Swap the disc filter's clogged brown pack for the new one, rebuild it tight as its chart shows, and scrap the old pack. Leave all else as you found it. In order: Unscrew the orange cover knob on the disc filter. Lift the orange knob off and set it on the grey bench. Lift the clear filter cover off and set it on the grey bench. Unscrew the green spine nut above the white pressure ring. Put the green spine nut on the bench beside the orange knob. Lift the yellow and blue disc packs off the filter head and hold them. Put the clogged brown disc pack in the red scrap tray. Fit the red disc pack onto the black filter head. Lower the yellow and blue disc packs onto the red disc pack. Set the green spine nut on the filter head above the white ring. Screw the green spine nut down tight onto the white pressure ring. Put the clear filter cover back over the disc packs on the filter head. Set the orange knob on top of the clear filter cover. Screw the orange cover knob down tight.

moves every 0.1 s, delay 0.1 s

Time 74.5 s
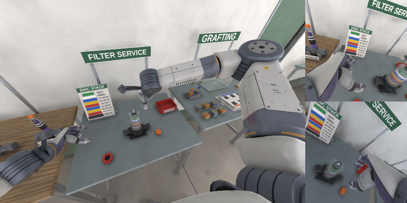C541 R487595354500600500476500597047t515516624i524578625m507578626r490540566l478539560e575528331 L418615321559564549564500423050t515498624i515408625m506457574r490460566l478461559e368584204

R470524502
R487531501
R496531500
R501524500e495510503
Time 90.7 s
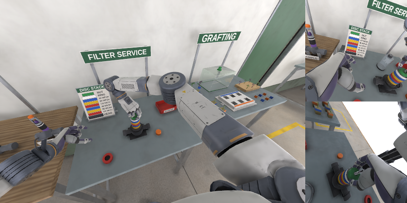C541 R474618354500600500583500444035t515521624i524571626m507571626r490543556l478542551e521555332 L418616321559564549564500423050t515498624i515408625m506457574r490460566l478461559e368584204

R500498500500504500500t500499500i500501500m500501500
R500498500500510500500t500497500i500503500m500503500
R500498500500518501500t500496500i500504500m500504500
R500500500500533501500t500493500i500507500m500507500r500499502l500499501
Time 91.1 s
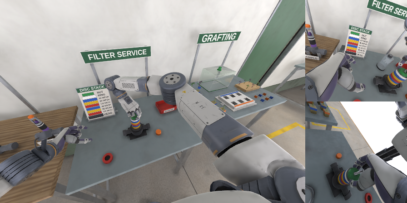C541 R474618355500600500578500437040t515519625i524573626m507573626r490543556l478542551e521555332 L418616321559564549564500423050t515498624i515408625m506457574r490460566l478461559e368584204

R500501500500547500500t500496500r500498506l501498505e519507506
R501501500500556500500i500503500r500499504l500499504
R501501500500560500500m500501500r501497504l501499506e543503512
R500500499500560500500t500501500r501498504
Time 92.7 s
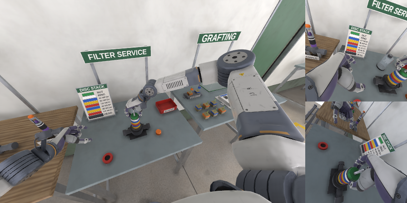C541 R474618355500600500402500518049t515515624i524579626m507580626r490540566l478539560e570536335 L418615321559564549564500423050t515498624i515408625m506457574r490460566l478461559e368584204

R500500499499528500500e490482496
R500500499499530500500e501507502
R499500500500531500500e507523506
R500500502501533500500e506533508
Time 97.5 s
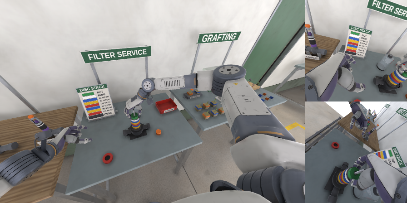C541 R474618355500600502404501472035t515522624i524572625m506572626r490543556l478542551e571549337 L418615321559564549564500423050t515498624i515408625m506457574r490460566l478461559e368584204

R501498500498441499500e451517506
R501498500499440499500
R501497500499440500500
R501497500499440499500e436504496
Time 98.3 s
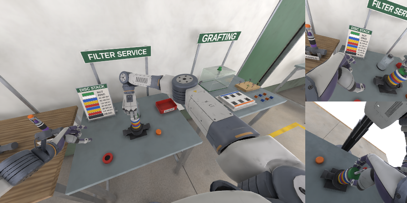C541 R474618354500600501534501406035t514522624i524572625m507572626r490543556l478542551e529557335 L418616321559564549564500423050t515498624i515408625m506457574r490460566l478461559e368584204

R501497500500440500500e473488491
R501497500500452500500
R501497500500473500500
hold
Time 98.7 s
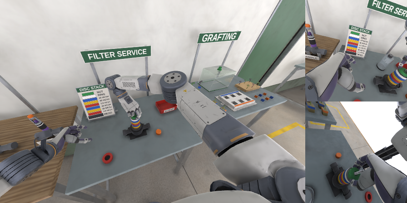C541 R474617354500600500581500441035t514521624i524571625m507572626r490543556l478542551e522554333 L419615321559564549564500423050t515498624i515408625m506457574r490460566l478461559e368584204

hold
hold
R500497500500503500500t501512498i499495499m499493498
R500497500500506500500t500501500i500501500m500499500
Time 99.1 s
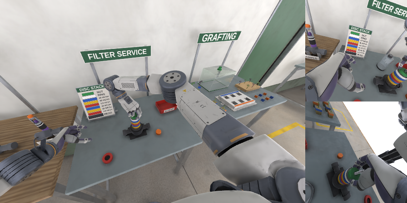C541 R474617354500600500583500445035t514521624i524571625m507572626r490543556l478542551e521553332 L418615321559564549564500423050t515498624i515408625m506457574r490460566l478461559e368584204

R500497500500514500500t500498500i500502500m500502500
R500498499500523500500t501496500i500504500m500504500
R500500499500538500500t501493500i500507500m500507499r500499502l500499501
R500501499500550501500i500505500r500498506l501498505e522508509
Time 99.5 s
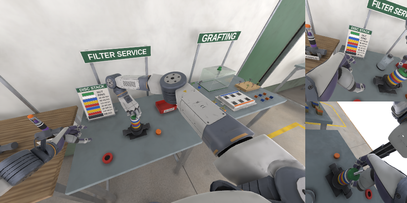C541 R473616355500600500570500428042t514518624i523575625m507575626r490543556l478542551e522554333 L418615321559564549564500423050t515498624i515408625m506457574r490460566l478461559e368584204

R501501501500558501500t501497500m500503499r500499504l500499503
R501501500500560500500r501498504l501498505e545503512
R501501500500560500500t500501500r500499505l501499504
R500500499500560501500t500501500e561498509
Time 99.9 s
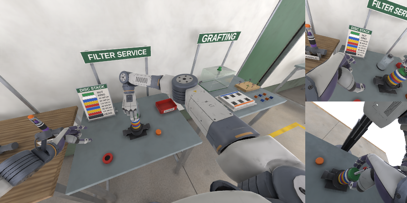C541 R474617355501600501494501400050t515514624i524579625m507579625r490540562l478539557e537557337 L418615321559564549564500423050t515498624i515408625m506457574r490460566l478461559e368584204

R500500500500561501500r500501503
R500500499500560501500r500500502l500500502
R500500499500560501500e559490497 Le500500501
R499500499500559502500r500500501
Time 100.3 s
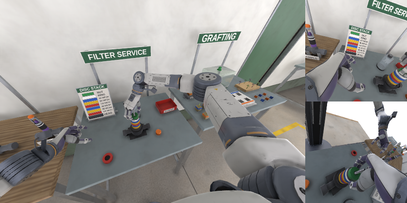C541 R474617355502600500432501427050t515514625i524579625m507579625r490540565l479539559e555557339 L418615321559564549564500423050t515498624i515408625m506457574r490460566l478461559e368584204

R500500499500556501500e540474493
R499500499500551501500e527464492
R499499499501544501500e511453492
R499500499501536501500
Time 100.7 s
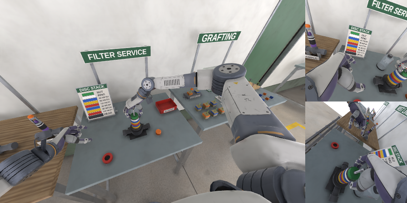C541 R473617355501600500401501489050t515514625i524579625m507579625r490540566l478539560e570548337 L418615321559564549564500423050t515498624i515408625m506457574r490460566l478461559e368584204

R500500499500530501500
R500501499500528500500
R500500499499528500500e485470494
R500500499499529500500e494493499
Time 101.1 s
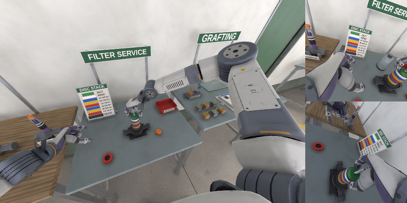C541 R474617354501600500404501529050t515514625i524579625m507579625r490540566l478539560e568531334 L418615321559564549564500423050t515498624i515408625m506457574r490460566l478461559e368584204

R500500500500531500500e505516504
R500500501501532500500e507527507
R500500502501536500500e502532508
R500500502500546500500
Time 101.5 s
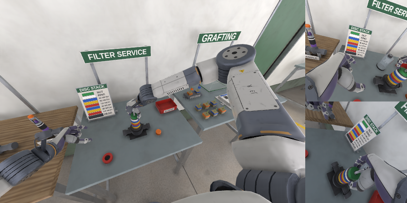C541 R474617354501600500423501564050t515514625i524579625m507579625r490540566l478539560e568533334 L418615321559564549564500423050t515498624i515408625m506457574r490460566l478461559e368584204

R499500500500555500500
R498499500501559500500
R499500500501560500500e449505504
R500501500500560500500
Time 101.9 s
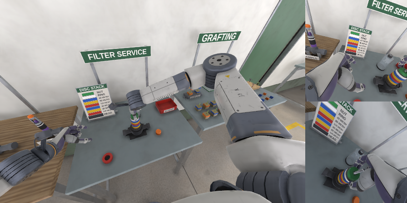C541 R474617355500600500482500598050t515514625i524579625m507579625r490540566l478539560e559540337 L418615321559564549564500423050t515498624i515408625m506457574r490460566l478461559e368583204

R500501499500560500500e446502497
R500501499499560499500
R499500500500561499500e453510494
R499501499499560499500
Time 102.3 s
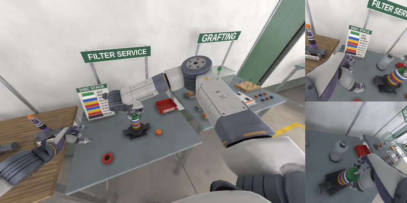C541 R474617355499600500557501582050t515514625i524579625m507579625r490540566l478539560e540542337 L418615321559564549564500423050t515498624i515408625m506457574r490460566l478461559e368584204

R500501499500560499500e463512492
R501502499499559499500e467504490
R500499500500552500500e473498491
R499498500500531500500
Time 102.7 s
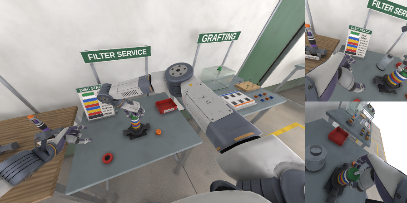C541 R474618354500600500598500518050t515514625i524579625m507579625r490540566l478539560e526547334 L418615321559564549564500423050t515498624i515408625m506457574r490460566l478461559e368584204

hold
R501501500
hold
hold
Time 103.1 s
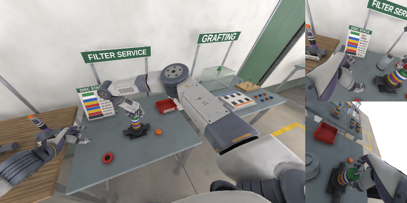C541 R474618354500600500600500500050t515514625i524579625m507579625r490540566l478539560e522547333 L418616321559564549564500423050t515498624i515408625m506457574r490460566l478461559e368584204

R499500500500500500500
R499500500500499500500t500510500i500491500m500491500
R500500500500496500500t500506499i500497500m500497500l500500499
R500500500500491500500t500502500l501500500
R500500501500484500500t500499500i500496500m500495500
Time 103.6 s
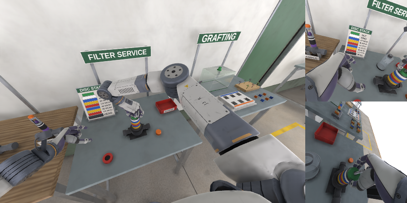C541 R473618354500600500600500502039t515519625i524573625m507574625r490540566l478539560e522547332 L418616321559564549564500423050t515498624i515408625m506457574r490460566l478461559e368584204

R500499500500473500500t500499500i500496500m500495500e508487501
R501499500500458500500i500496500
R500499500501447501500t501508499i500497500m500497499l500500499e523475503
R499500500500442500500t502522495i499491498m499492497r500500497l500500498
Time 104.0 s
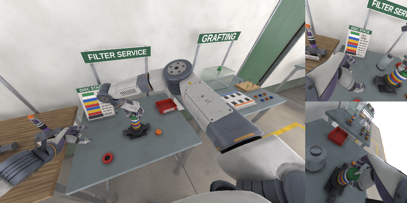C541 R474618355500600500594500534039t515518624i524572625m507572625r490540566l479539560e525543333 L418615321559564549564500423050t515498624i515408625m506457574r490460566l478461559e368584204

R500500500500441500500t502532491i498486496m499488495l500500497
R501499500500441500500t502533489i498484495m499486494r500500497e540483504
R501499500500440500500t501533489i498484495m500485494r500500497l501500497
R501499500500440500500r500500497e549488502
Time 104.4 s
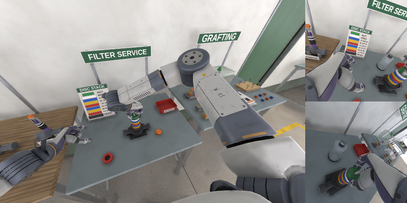C541 R473618354500600500535500594034t516522624i523571625m506571624r490540563l479539557e542533335 L418615321559564549564500423050t515498624i515408625m506457574r490460566l478461559e368584204

R501499500500441500500t501532490l501501498
R501499500500441501500t500530490i498485496m500486495r500500497l500500498e552497499
R501499500500442501500t500528491i499486496m500487495l500500498
R501498500500447501500t500526492i499487497m500488496r500501497l500500498e537496495
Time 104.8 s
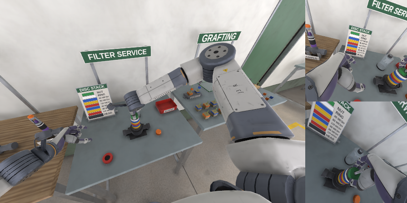C541 R473618354500600500468500595034t516522624i523571625m506571625r490540560l479540554e556532335 L418615321559564549564500423050t515498624i515408625m506457574r490460566l478461559e368583204

R501499500499452500500t500524493l500501498e521487493
R501499500499458500500t500523493i498487497
R501499501500466500500t500522494r499501499e502487495
R500498501500471501500t501522494l500501499e506502500
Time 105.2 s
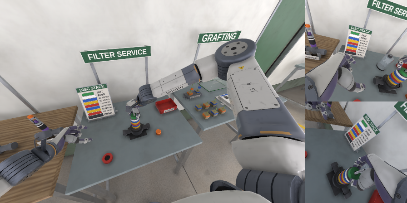C541 R473617354501600500417501556034t515523624i524571625m506572625r490541557l479540552e566528333 L418615321559564549564500423050t515498624i515408625m506457574r490460566l478461559e368584204

R500498501500474501500r500501499e514520504
R500499501499473501500i498488497m500488496r500501499
R501499501500470500500t501522494i498489497
R501498501500466500500r500501499
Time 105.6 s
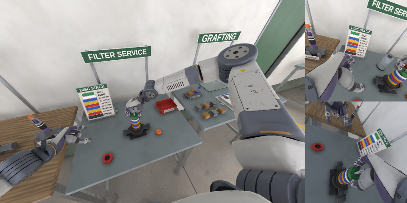C541 R473617354500600500403500522034t515522624i524571625m506571625r490542556l478541551e570534334 L418615321559564549564500423050t515498624i515408625m506457574r490460566l478461559e368584204

R500498500500463500500t501520495i499490498m500490497
R500498501500457500500t501523493i499488497m500488496e489536506
R500498501500449500500t501525493i498487497
R500498500500443500500e461522506
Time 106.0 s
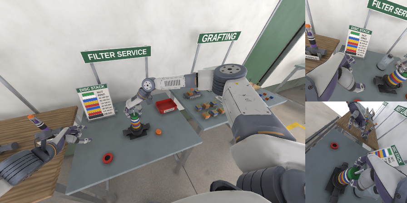C541 R474617354501600500403501476035t515522624i524571625m506572625r490543556l478541551e570550337 L418615321559564549564500423050t515498624i515408625m506457574r490460566l478461559e368584204

R500498500500441500500m499487496
R500498500500440500500e442507502
R500498500500440500500
R500498500500440500500
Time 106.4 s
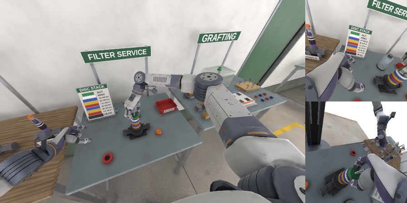C541 R474618354500600500446500416034t515522624i523571625m506572625r490543556l478541551e553557339 L418615321559564549564500423050t515498624i515408625m506457574r490460566l478461559e368584204

R500498499501440499500e441499491
R500498499501439499500
R500497499501440499500e453491488
R500497499501440499500
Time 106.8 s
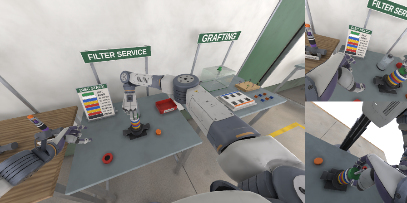C541 R474617354499600500520500402034t515522624i523571625m506571625r490543556l478541551e532557336 L418615321559564549564500423050t515498624i515408625m506457574r490460566l478461559e368584204

R500497499501441499500t501524493i499488497m500489496
R500497499501456499500e486490495
R500497499501478499500
Rt499523493i499489497m500490496
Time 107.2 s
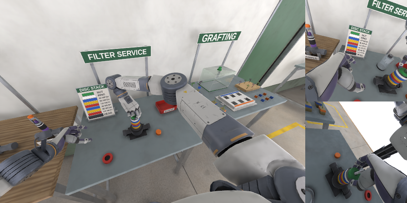C541 R474617354499600499580500440034t516521624i524571625m506571625r490543556l478541551e522555332 L418616321559564549564500423050t515498624i515408625m506457574r490460566l478461559e368584204

hold
hold
R500497499501502500500t499514497i499494498m500494498
R500497499501505500500t500503500i500499500m500499500
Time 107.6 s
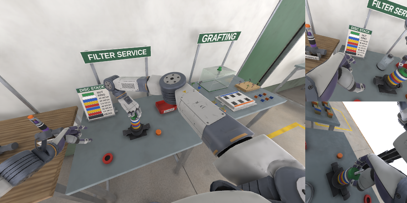C541 R473618354500600499583500444034t515521624i524570625m506571625r490543556l478541551e521555332 L418616321559564549564500423050t515498624i515408625m506457574r490460566l478461559e368584204

R500497499501513500500t500498500i500502500m500502500
R500498499501522499500t501497500i500504500m500504500
R500499500501537499500t500494500i499507500m500507500r500499501l500499501e511505504
R500501501501550500500i499507500r500497503l501498503
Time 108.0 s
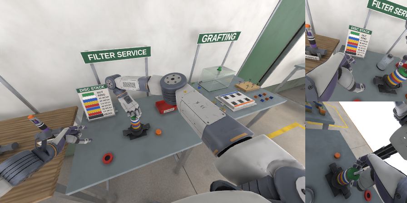C541 R473617354500600500570500428041t515518624i524574625m506574625r490543556l478541551e523556333 L418616321559564549564500423050t515498624i515408625m506457574r490460566l478461559e368584204

R501501502501558500500i500504500r500498506l500498505e535504511
R502501501500560500500t500499500
R502500500500560500500t500501500r500500503
R501501500500561500500r500500502l501500502e561500509
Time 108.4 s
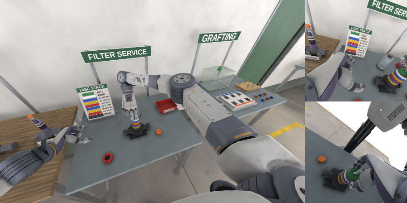C541 R473617354500600501514500401050t515514624i524579625m506578625r490540561l478539555e533557336 L418615321559564549564500423050t515498624i515408625m506457574r490460566l478461559e368584204

R500500500500560500500r500500502
R500501500500561500500l501500502e563492502
R501500500501560501500r500500502l500500502
R501500500501559501500r500500502e554483494
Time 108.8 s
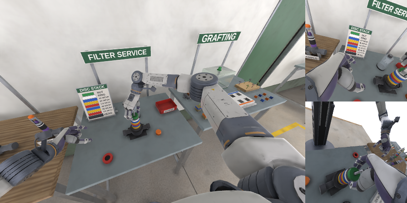C541 R473617354502600500439501421049t515515624i524579625m506579625r490540563l479539557e555557339 L418616321559564549564500423050t515498624i515408625m506457574r490460566l478461559e368584204

R501500499501556501500r500500502l500500502
R500500499500552501500e527464492
R499500499501545501500e511454492
R499500500500536501500
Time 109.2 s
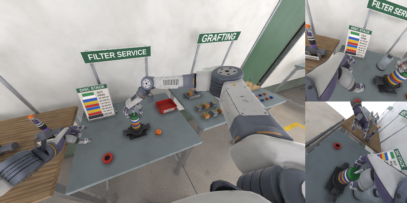C541 R473617355501600500402501482049t515515624i524579625m506579625r490540565l479539560e571548337 L418615321559564549564500423050t515498624i515408625m506457574r490460566l478461559e368584204

R499500499500530501500e488453492
R501501500500528500500e484458492
R501500500500528500500e486470494
R500500499500529500500e495494499
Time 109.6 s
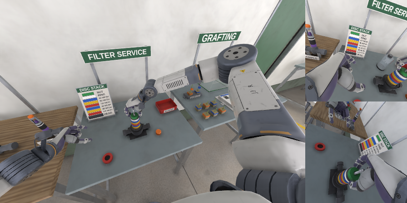C541 R473617355500600500403500525049t515515624i524579625m506579625r490540566l479539560e568531334 L418615321559564549564500423050t515498624i515408625m506457574r490460566l478461559e368584204

R499500499500531500500e503514504
R500500501500532500500e506527507
R500500502500536501500e502532508
R500500502500545500500
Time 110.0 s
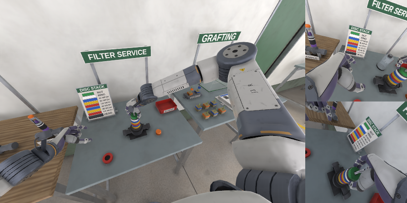C541 R474617354501600499420501560049t515515624i524579625m506579625r490540566l479539560e568533334 L418615321559564549564500423050t515498624i515408625m506457574r490460566l478461559e368584204

R499500500500554500500
R498499500501559500500
R499500500501561500500e449506504
R500501500500560499500
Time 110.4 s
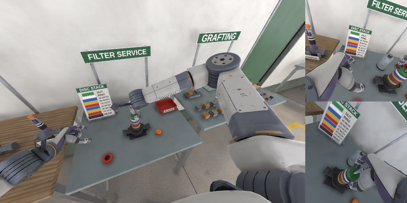C541 R473617355499600499473501596049t515515624i524579625m506579625r490540566l479539560e559540337 L418615321559564549564500423050t515498624i515408625m506457574r490460566l478461559e368584204

R500501499499561499500e444502497
R500501499500561499500
R499500500500561499500e454510494
R499501499499560499500
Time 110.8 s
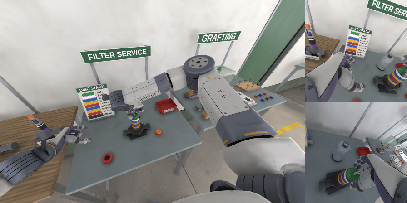C541 R474617355499600500557500582049t515515624i524579625m506579625r490540566l479539560e536543336 L418615321559564549564500423050t515498624i515408625m506457574r490460566l478461559e368584204

R500500500499560500500e464513493
R501502499500559499500e466504490
R500500500500552499500e471498490
R499499500500531500500
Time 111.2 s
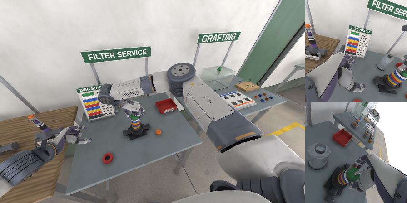C541 R474618354500600500596501527049t515515624i524579625m506579625r490540566l479539560e526547334 L418616321559564549564500423050t515498624i515408625m506457574r490460566l478461559e368584204

hold
R501500500
R501501500500500500500
hold
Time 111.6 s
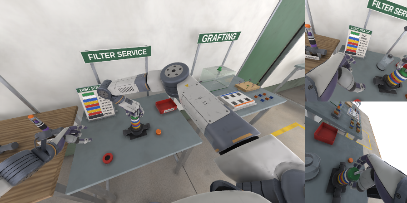C541 R473617355500600500600500500049t515515624i524579625m506579625r490540566l479539560e522546332 L418615321559564549564500423050t515498624i515408625m506457574r490460566l478461559e368584204

hold
R500500499500497500500t500504500i500497500m500497500
R500500499500492500500i500495500m500495500
R500499500500485500500t500510499i499496500m500496499r500500499l500500499
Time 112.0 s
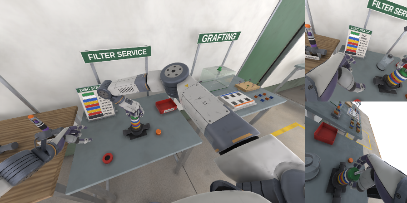C541 R474617354500600500600500500048t515515624i524578625m506578625r490540566l479539560e522546332 L418615321559564549564500423050t515498624i515408625m506457574r490460566l478461559e368584204

R500499501500477500500t500504500i500496500m500496500r500500501
R500499501500463500500t500499500i500496500m500495500e513483502
R501500500500450500500i500496500r500500501
R501499499501443500500i500496500m501500500l500500501e528477504
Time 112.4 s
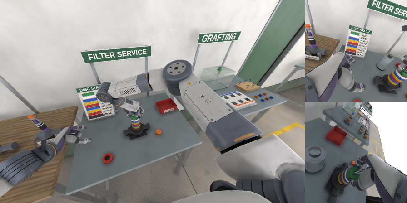C541 R473617355500600500596500529039t516519624i524573625m506573625r490540566l478539559e525543333 L418615321559564549564500423050t515498624i515408625m506457574r490460566l478461559e368584204

R501499499500441500500t499508499i499498500m500497499r500500499
R500499500500440500500t501521496i499491498m500491497r500500497l501500498e538478503
R499500500500440500500t502533490i498485496m499485494
R499499500500440500500t503534489i498483495m500484494r500500497
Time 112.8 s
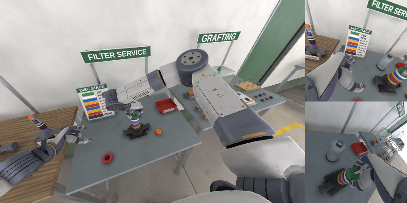C541 R473617355500600500549500587036t515520624i523572625m506571625r490540565l478539559e536535335 L418615321559564549564500423050t515498624i515408625m506457574r490460566l478461559e368584204

R499499500500441500500t503534488i498481495m500483494r500500497l501500497e552494502
R499499500500441501500t504533489e551495499
R499499499500441501500t504532489i498482495r500500497
R499499499500445500500t503529491i498484496m500485495r500500497l500500498e540497496
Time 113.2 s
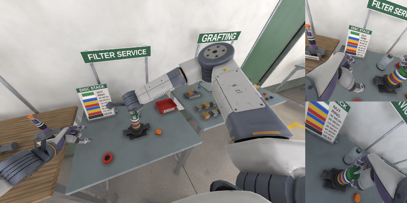C541 R473617355500600500474500596034t515522624i524571625m506570625r491540562l479539556e555532335 L418615321559564549564500423050t515498624i515408625m506457574r490460566l478461559e368583204

R500500498499450500500t503526492i498485496m500486495l500500498e525491494
R500499498499456500500t503522494i499487497m500488496r499501497l500500498e511484493
R500499498499463500500t502521495l500501498
R500499498500469500500t502520495i499487497m500489496
